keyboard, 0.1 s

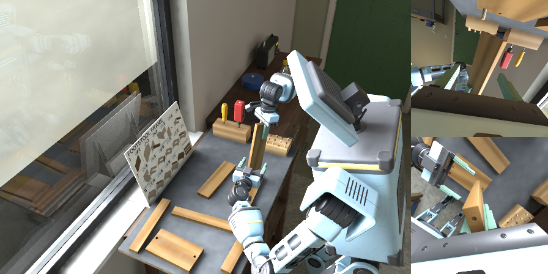R 213 988 1244, -12 99 -12, -41 6 91, 18. L 175 1090 1175, 41 0 91, -91 0 41, 86. Base. Camera 2078, -2 62 78, 100 4 0

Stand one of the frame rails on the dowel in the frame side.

R> a1 s2 e4 l1 x18
